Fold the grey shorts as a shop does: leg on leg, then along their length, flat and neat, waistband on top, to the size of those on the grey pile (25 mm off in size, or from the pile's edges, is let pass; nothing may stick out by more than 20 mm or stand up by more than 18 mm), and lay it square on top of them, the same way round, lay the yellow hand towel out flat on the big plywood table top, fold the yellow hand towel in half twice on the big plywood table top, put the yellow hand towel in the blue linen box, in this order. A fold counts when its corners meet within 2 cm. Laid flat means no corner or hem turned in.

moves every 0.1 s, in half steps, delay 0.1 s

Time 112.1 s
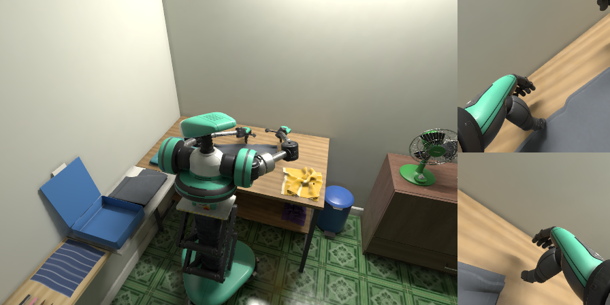C539 R593793659515593535536462585070t515504624i521590626m504589625r488590621l473588609e577735539 L531801673513594531464534413070t515496624i521411626m504411625r487411622l472410609e445745593

R503494497 Le506510494
hold
hold
hold
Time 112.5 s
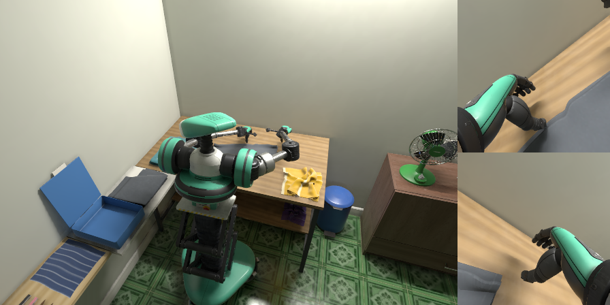C539 R593792659515593535536462585070t515504624i521590626m504589625r488590621l473588609e577734539 L532801674513594531464534413070t515496624i521411626m504411625r487411622l472410609e446747593

hold
R497500497t500503500i500499500m500497500r500497500l499500500 L496498496t500496500i500502500m500503500r500502500l500502500
R496500496499500501500t500505500i500493500m500495500r500494500l500498500 L490496493497500500500t500494500i500508500m500508500r500508500l500504500
R493498493497500503500t500505500i500490500m500495500l500498500 L483492489496500502500t500494500i500510500m500505500r500504500l500503500
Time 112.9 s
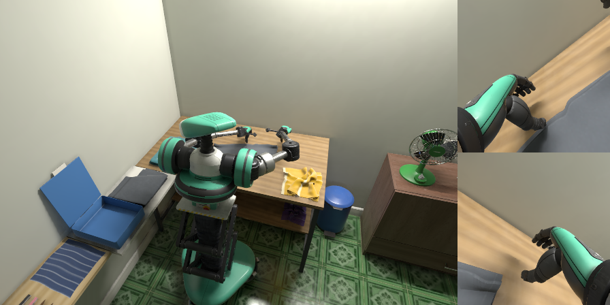C539 R593792659515593534536463585068t515506624i521589626m504588625r488588621l473587610e577734539 L532801673513594531464534413067t515494624i521412626m504412625r487412622l473412610e445747593

R490496490494500503500t500505500i500496500m500495500r500495500l500500499 L480490484496500502500t500495500i500504500m500505500r500504500l500500499
R487498488493500502500t500505500i500496500m500495500r500495500l499502498 L473488480494500503500t500495500i500503500m500504500r500504500l499498499
R485498486492500503500t500504500m500496500 L467488477492500503500t500496500i500502500m500502500l499501498
R485498486493500504500t500507500i500495500m500498500l499498498 L465488478492500503500t501487499i500508499m500504499
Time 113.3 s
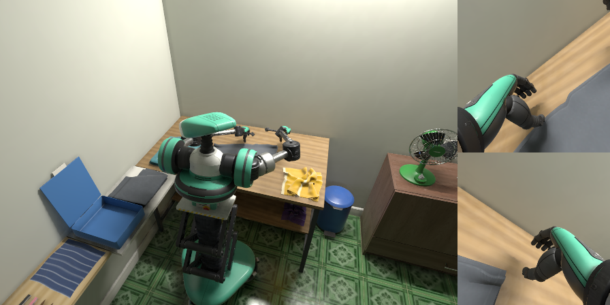C539 R590792656513595530537468587053t515513624i521580626m504581625r488581621l473584610e578733537 L526799669511596527464529411052t515487624i521420626m504419625r487419622l473417611e434746598

R484498488493500504500t500501500i500499500m500499500l500501500e503486497 L465488478492500503500t500498500i500502500m500501500l499497498
R484498488492500503500l500498500 L465488478490500505500t500502500i500498500l500499499
R484496488492500503500t499499500 L464488480490500505500e459484514
R485498486492500503500 L464490480492500503500i500498500l500502500
